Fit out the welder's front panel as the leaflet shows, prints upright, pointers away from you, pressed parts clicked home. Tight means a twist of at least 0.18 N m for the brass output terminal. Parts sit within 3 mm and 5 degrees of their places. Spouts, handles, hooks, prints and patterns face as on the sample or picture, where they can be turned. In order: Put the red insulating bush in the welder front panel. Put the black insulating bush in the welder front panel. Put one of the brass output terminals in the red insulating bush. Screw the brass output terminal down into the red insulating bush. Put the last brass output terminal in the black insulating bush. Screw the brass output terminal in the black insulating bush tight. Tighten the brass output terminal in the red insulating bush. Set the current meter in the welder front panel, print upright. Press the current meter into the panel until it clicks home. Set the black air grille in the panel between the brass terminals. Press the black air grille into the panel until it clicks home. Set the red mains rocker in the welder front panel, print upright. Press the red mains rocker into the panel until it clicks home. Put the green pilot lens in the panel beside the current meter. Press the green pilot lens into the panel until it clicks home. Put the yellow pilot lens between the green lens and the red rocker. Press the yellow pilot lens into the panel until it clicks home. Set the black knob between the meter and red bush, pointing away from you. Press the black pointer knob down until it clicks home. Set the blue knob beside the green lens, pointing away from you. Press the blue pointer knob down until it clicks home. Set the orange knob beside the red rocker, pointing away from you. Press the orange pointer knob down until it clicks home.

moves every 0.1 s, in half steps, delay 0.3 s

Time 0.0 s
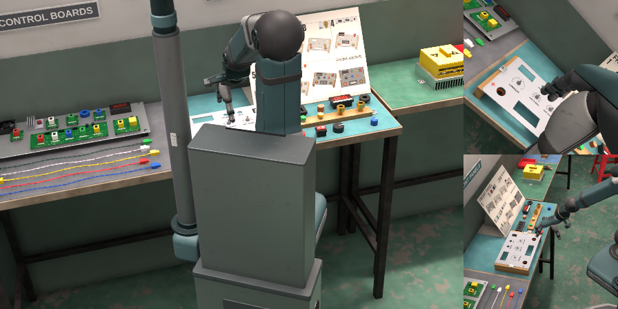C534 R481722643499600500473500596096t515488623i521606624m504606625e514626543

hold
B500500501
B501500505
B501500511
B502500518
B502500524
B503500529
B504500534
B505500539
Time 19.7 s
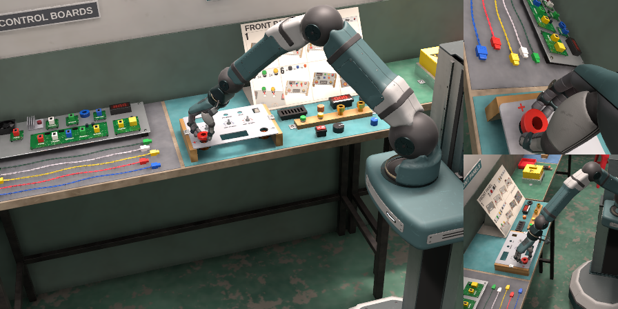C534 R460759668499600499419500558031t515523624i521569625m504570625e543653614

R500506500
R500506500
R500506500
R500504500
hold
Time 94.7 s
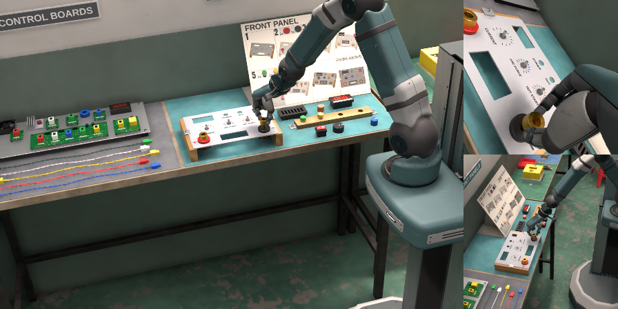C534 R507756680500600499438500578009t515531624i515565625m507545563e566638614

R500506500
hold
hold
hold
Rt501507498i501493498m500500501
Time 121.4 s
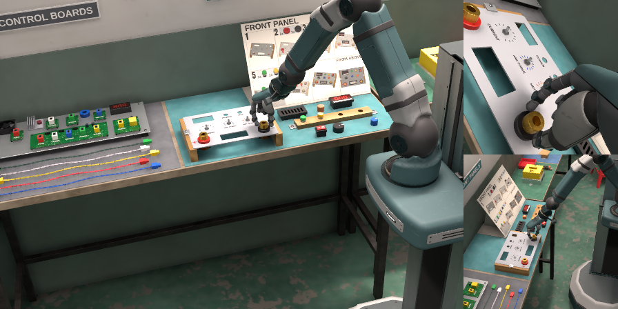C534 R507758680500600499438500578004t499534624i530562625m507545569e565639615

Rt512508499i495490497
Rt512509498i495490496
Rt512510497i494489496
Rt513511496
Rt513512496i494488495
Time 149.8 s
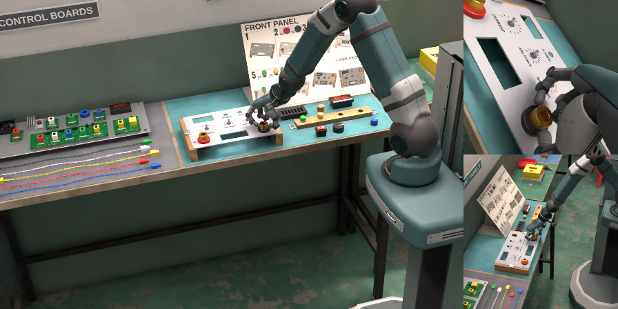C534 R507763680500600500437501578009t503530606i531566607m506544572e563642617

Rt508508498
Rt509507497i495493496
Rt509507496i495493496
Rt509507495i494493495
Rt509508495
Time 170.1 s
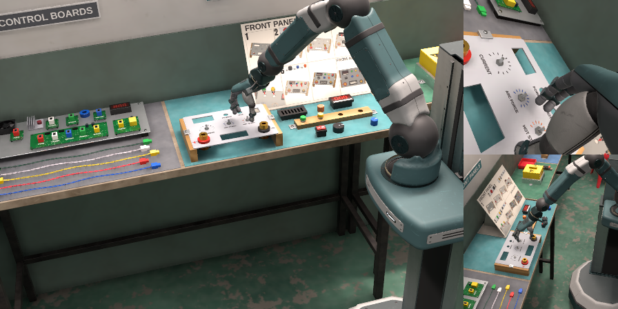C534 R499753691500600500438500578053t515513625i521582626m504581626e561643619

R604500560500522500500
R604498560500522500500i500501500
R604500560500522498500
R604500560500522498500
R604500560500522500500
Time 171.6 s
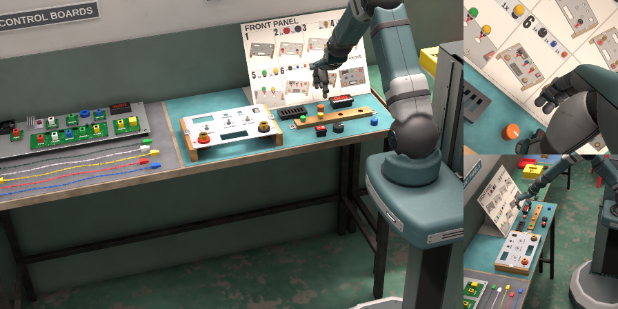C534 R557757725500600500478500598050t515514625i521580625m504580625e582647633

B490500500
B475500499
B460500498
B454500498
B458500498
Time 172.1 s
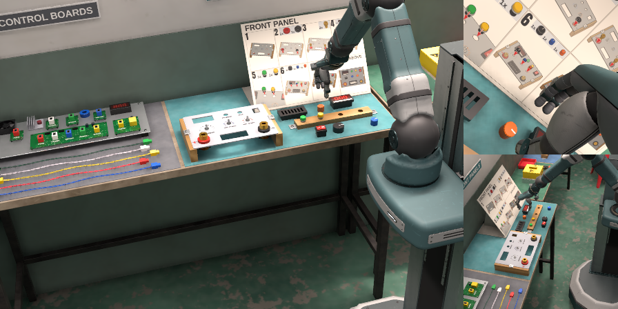C534 R563757727500600500478500598050t515514625i521580625m504580625e586647634

B472500499
B488500499
hold
hold
hold
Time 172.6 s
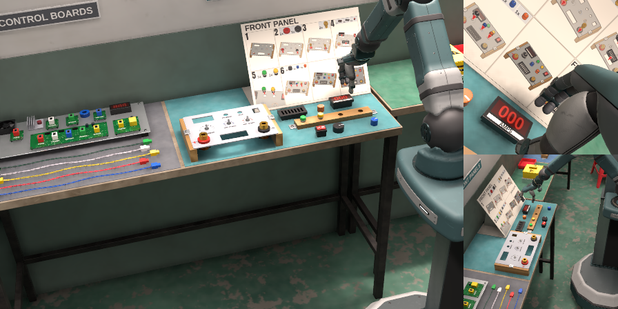C534 R579757731500600500479500598050t515514625i521580625m504580625e603647639

R502500500
hold
hold
hold
R489518502500498500500
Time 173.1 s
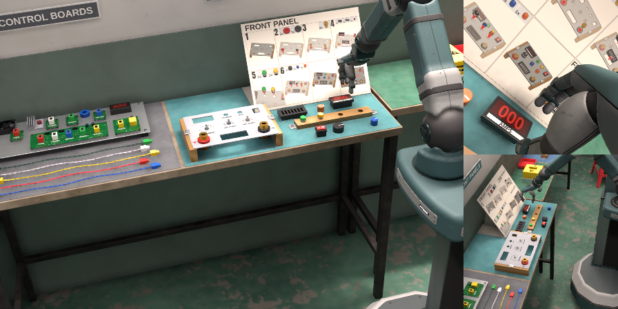C534 R579757731500600500479500598050t515514625i521580625m504580625e603647639

R479536505500496500500
R477548506500496500500
R479550503
R488542500
R494532499
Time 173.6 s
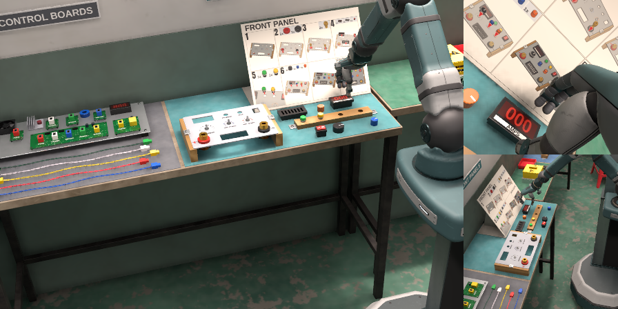C534 R575764732500600500476500597050t515514625i521580625m504580625e601650642

R500516500
R500504500
hold
Rt500505500i500495500m500495500
hold
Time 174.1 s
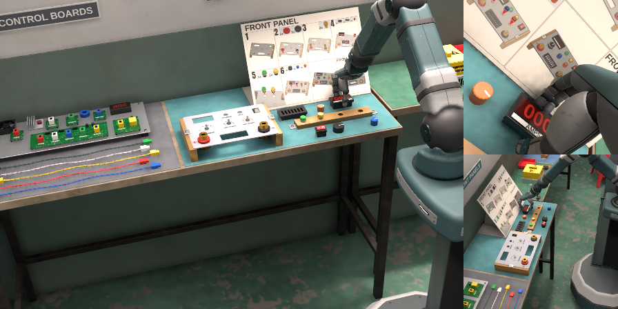C534 R574770732500600500476500597050t515514625i521580625m504580625e600654645

Rt500505500i500495500m500495500
Rt500504500i500495500m500495500
Rt500504500i500495500m500495500
Rt500499500i500495500m500499500
Rt500507498i500496499m500498499
Rt501516496i500492498m500496498
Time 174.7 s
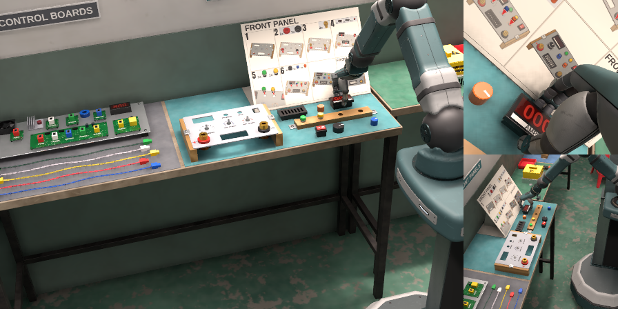C534 R574770732500600500476500597039t515519625i521573625m504573626e600654645

Rt502523494i500489497m500493498
Rt502521495i500488497
Ri499487497m500492498
hold
hold
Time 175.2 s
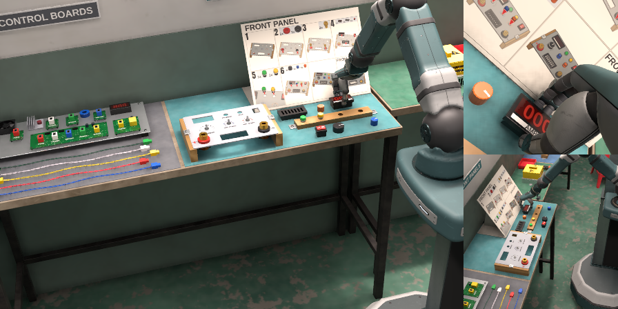C534 R574770732500600500476500597036t516522624i521572625m504572625e600654645

R500482498
R503462494
R506440491
R508432487500502500500
R508438489
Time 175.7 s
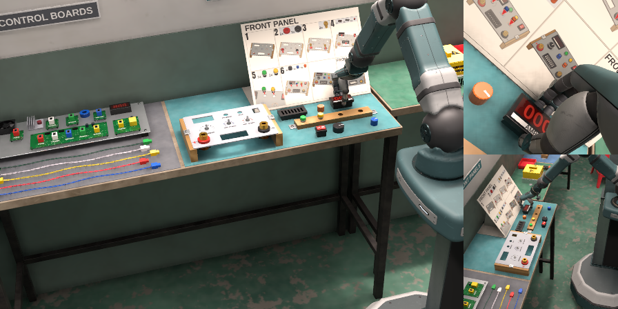C534 R574768732500600500476500597035t516521624i520572625m504572625e600652643

R506456491
R503478494
hold
R500498500
Rt500520495i500487497
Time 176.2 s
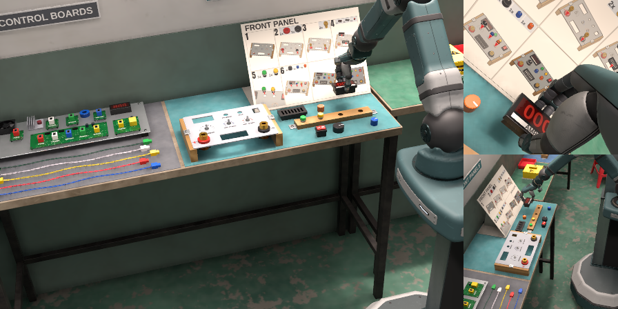C534 R576753729499600500477500597035t516521624i520572625m504572625e603645636

hold
B504500500
B512500500
B522500500
B531500500
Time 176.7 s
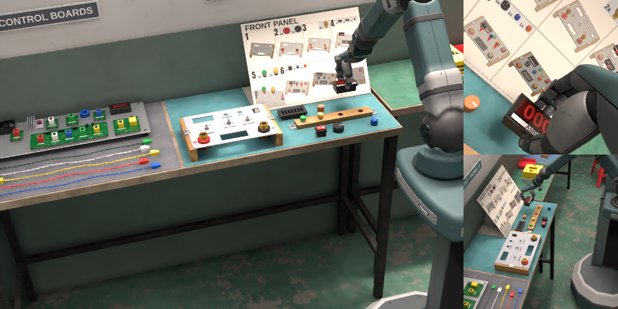C534 R575753729499600500477500597035t515521624i521572625m504572625e602644636

B539500500
R500500500 B547500500
B554500500
B559500500
B564500500
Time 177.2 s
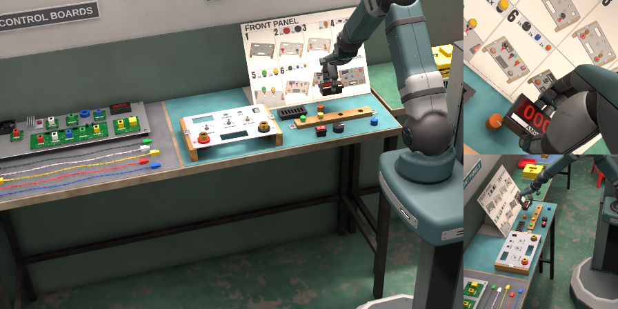C534 R559753725499600500477500597035t515521624i521572625m504572625e586644632

B568500500
B571500500
B572500500
B573500500
B573500500
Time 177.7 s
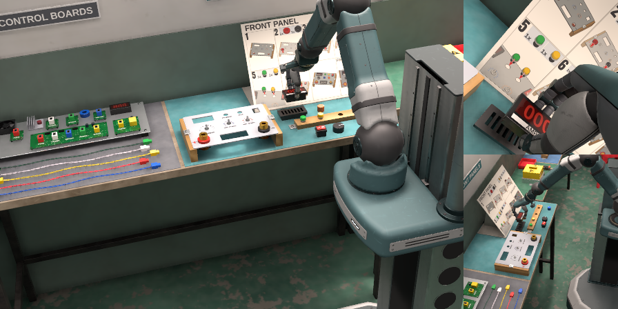C534 R522753716500600500477500597035t515521624i521572625m504572625e553644624

B571500500
B567500501
B562500501
B557500500
B551500500
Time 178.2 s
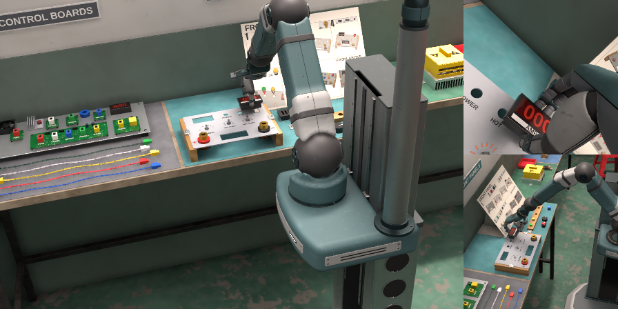C534 R486753707500600500477500597035t515521624i521572625m504572625e517644615

B544500500
B537500500
B528500500
B519500500
B510500500
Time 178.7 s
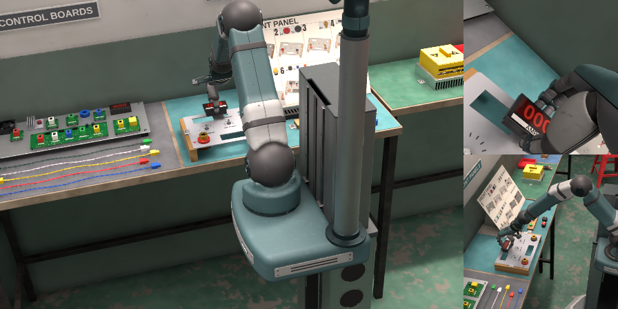C534 R465753702500600500477500597035t515521624i521572625m504572625e492644609

hold
hold
R500500500
R492508499500496498500
R486516498502494498500
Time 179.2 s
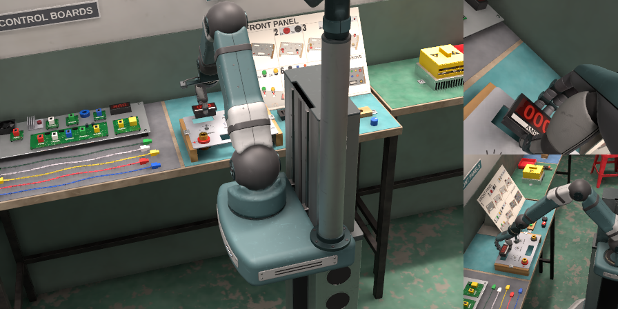C534 R460753701500600500477500597035t515521624i521572625m504572625e487644607

R490514498t502520496
R498506500500498500500
hold
hold
R496502499
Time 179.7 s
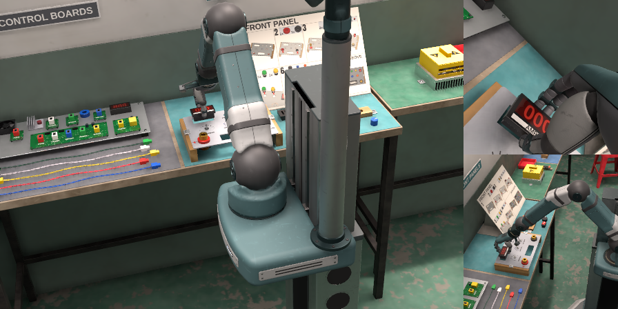C534 R458756700501600501474500597036t515521624i521572625m504572625e486646609

R496504499
R496504499
hold
R500500500
hold
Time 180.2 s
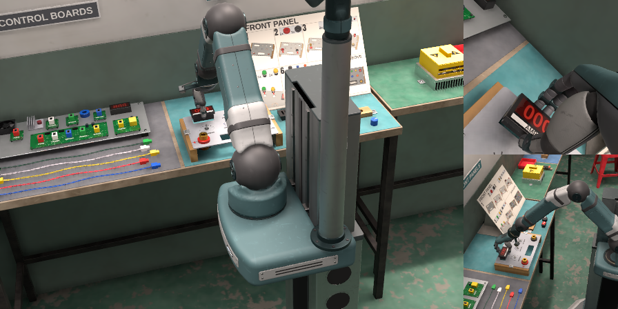C534 R458756700500600500474500597036t515521624i521572625m504572625e485646609

hold
R500500500
R500502500
R500504500
R500506500498500500500
R500508500
R502510500
R502510500
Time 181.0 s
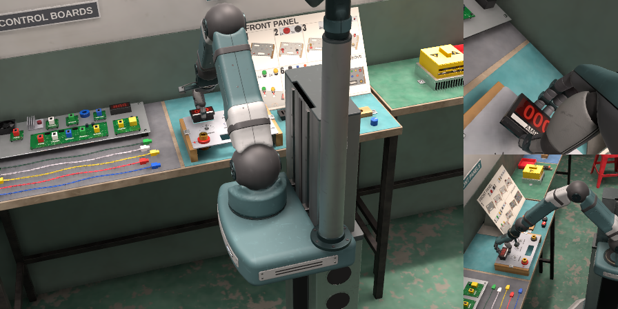C534 R458757700501600500474500597036t515521624i521572625m504572625e485646609

R500512498
R500512498
R500510500
R500506500
hold
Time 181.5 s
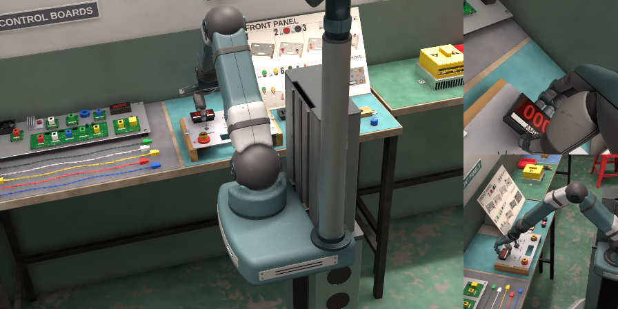C534 R458760701501600500474501597035t516522624i521572625m504572625e485648611

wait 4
R498500498
hold
hold
Rt500515497i500490498m501494499
Rt500505499i500496499m500498499
Rt500499500i500501500m500501500
Rt500497500i500503500m500503500
Rt500495500i500505500m500505500
Rt500494500i500506500m500506500
